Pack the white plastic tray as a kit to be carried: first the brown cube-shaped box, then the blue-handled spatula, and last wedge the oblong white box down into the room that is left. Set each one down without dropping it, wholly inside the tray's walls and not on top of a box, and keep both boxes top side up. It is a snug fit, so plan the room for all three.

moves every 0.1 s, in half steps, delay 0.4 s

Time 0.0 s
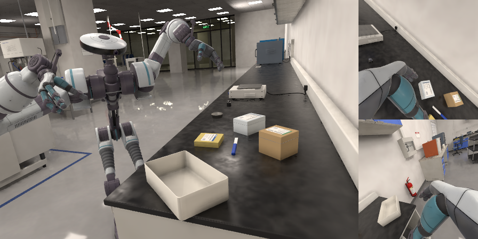C516 R395536465576564491483506402119t521486652i530630654m506630655e265568496 L538519566511562422418461458119t521513652i530370654m506370654e482465708

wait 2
R503500497
R509500493501498498500
R513500488503496497500
R517500483503496497500
R523500479503496497500
R531500475506494496500e527508480
R537498471507494494500e532508478
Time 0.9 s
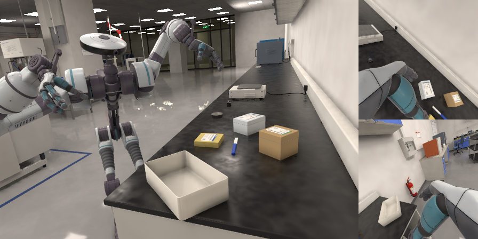C516 R397536464576564492484506401119t521486652i530630654m506630655e266568495 L538519566511562422418461458119t521513652i530370654m506370654e482465708

R542500469507494494500e537512476
R550502466507492494500e545514472
R557502462507490494500e550516470
R564504460507490492500e555514470
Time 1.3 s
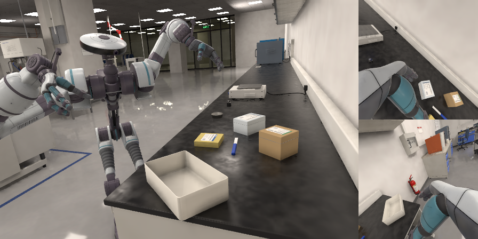C516 R403536459578562498489511401119t521486652i530630654m506630655e271571492 L538519566511562422418461458119t521513652i530370654m506370654e482465708

R571506461507490492500e559514469
R579506462507488494500e567512466
R588508461507488494500e573508466
R596510462507488494500e577506467
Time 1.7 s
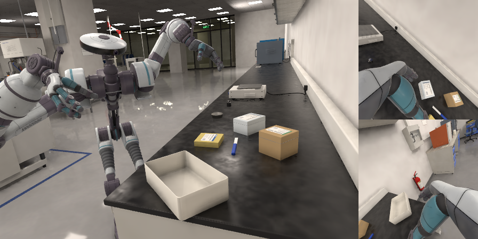C516 R414536452581559507496517401119t521486652i530630654m506630655e281573485 L537519566511562422418461458119t521513652i530370654m506370654e482465708

R604512465507486494500e583504468
R608516469506486496500e587502469
R615518474506488496500e592498471
R624518479503488497500e596492473
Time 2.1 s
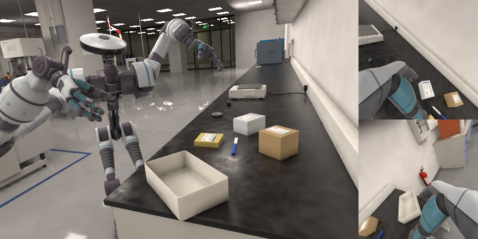C516 R433538444582555518506523403119t521486652i530630654m506630655e295575478 L538518566511562422418461458119t521513652i530370654m506370654e482465708

R628522485503488499500e599488476
R632522491500488500500e602484479
R634524496500488500500e603482484
R636526503497488501500e603478488
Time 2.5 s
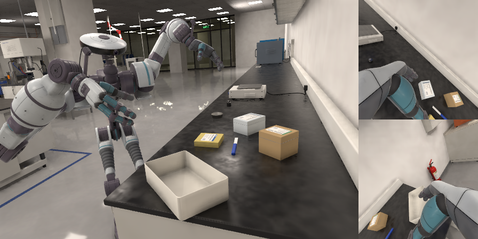C516 R457541439580551530518527405119t521486652i530630654m506630655e315575471 L537519566511562422418462458119t521513652i530370654m506370654e482465708

R634528509495488502500e605474493
R634528515495488502500e603470499
R630528518494490504500e604466503
R627528521492492505500e602464507
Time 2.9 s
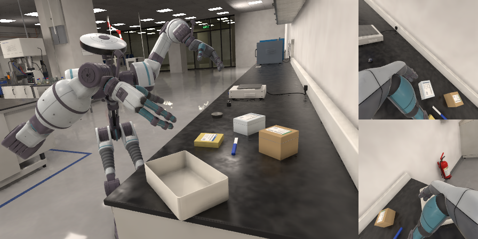C516 R486546437576552539528529408119t521486652i530630654m506630655e337571466 L538519566511562422418461458119t521513652i530370654m506370654e482465708

R622528523490492505500e598464512
R616528527487492506500e594462517
R610526527485494505500e591460520
R603524529485494505500e585460524
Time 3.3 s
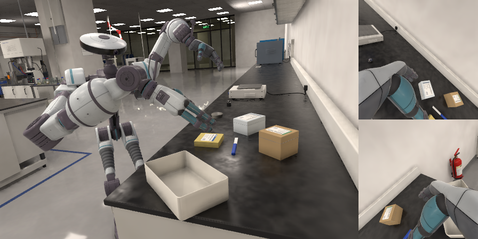C516 R514552441570556545536527411119t521486652i530630654m506630655e361564466 L538519566511562422418462458119t521513652i530370654m506370654e482465708

R594522528484494507500e584460528
R587518525483494506500e580462531
R579516522483496506500e573466534
R573512522481496504500e564464533
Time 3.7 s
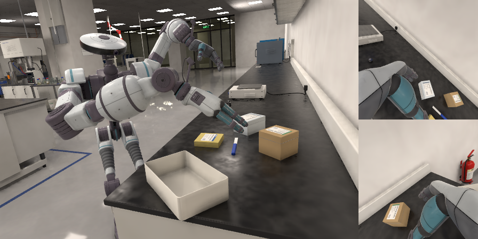C516 R539559447564563544542520411119t521486652i530630654m506630655e382556470 L538519566511562422418461458119t521513652i530370654m506370654e482465708

R567510521481496504500e560464534
R559506518481498504500e560468534
R554502516483498504500e553470535
R546502513483498504500e549474534
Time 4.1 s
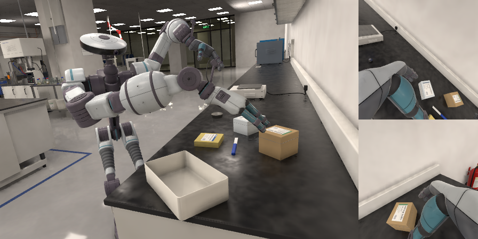C516 R557563452558571540546512412119t521486652i530630654m506630655e400548477 L538519566511562422418461458119t521513652i530370654m506370654e482465708

R541498511484498502500e542476531
R534496511485498501500e533478526
R529496509487498501500e529482524
R525494507489500502500e527484523
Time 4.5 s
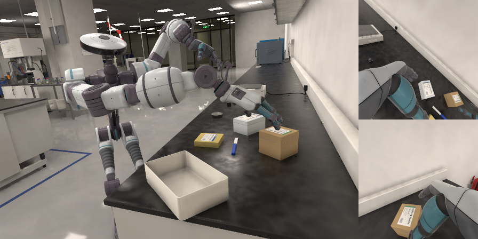C516 R570565456555577532548502412119t521486652i530630654m506630655e413541485 L538519566511562422418461458119t521513652i530370654m506370654e482465708

R521496506491500501500e523488519
R516496504494500500500e514490514
R511496504494500500500
R506498500496500500500
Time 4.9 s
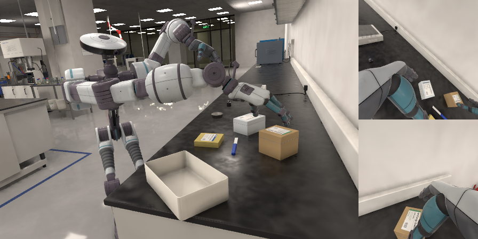C516 R577564458553581525550494414119t521486652i530630654m506630655e421536491 L538519566511562422418461458119t521513652i530370654m506370654e482465708

hold
R502500501
hold
hold
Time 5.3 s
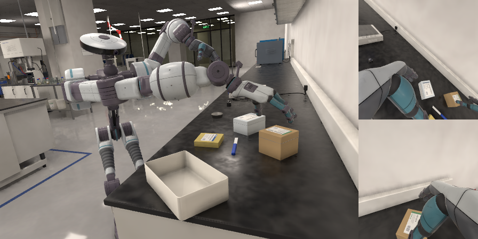C516 R580563459553582521550490414119t521486652i530630654m506630655e425534494 L538519566511562422418461458119t521513652i530370654m506370654e482465708

R499502502
R506516502t500503501i500497501m500496500
R512532502t500505501i500495501m500495500
R516548504m500495500
R516554504t500504501i500497501m500498500
R511552504t500501500i500499500m500499500
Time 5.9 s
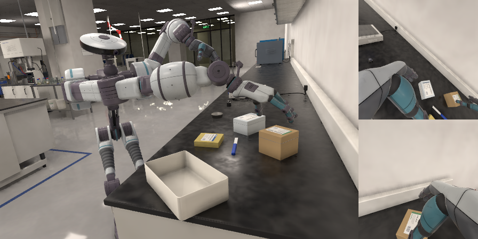C516 R580564459553582521550490414119t521486652i530630654m506630655e426534495 L538519566511562422418461458119t521513652i530370654m506370654e482465708

R504540501i500499500
R501530498t500499500i500500499
R500526500
R499516502
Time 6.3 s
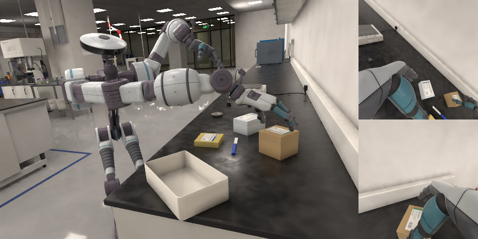C516 R583573459553582521550490414113t522492653i530625655m506625654e429538498 L538519566511562422418461458119t521513652i530370654m506370654e482465708

hold
hold
hold
Rt500503500i500495500m500496500
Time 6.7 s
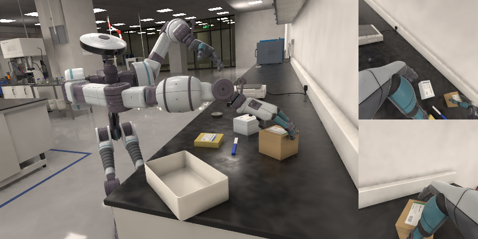C516 R584580460553582521550490414113t521491653i530624654m506625654e429542499 L538519566511562422418461458119t521513652i530370654m506370654e482465708

Rt500506500i500494500m500493500
Rt500509500i500494500m500490500
Rt500508499i500499500m500495500
R500500500t500503499m500495500
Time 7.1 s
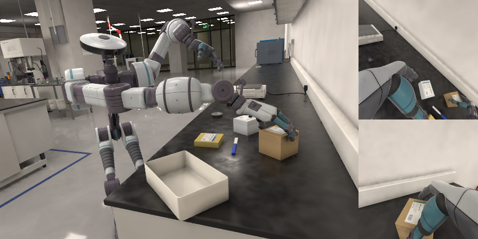C516 R584581460553582521550490414113t521491653i530624654m506625654e429543498 L537519566511562422418461458119t521513652i530370654m506370654e482465708

Rt500504501i500494501m500498500
Rt500517502i500485501m500493500
Rt501529501i500479501m500490500
R500488500t501527501i500482501
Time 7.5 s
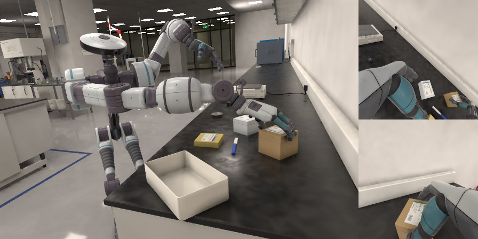C516 R584581460553582521550490414098t522500653i530619654m506617654e429543498 L538519566511562422418461458119t521513652i530370654m506370654e482465708

R500466500t501528500i499481501m500490500
R500436500t501527500i499482501
R499410502t502526500
R489404496500504500500
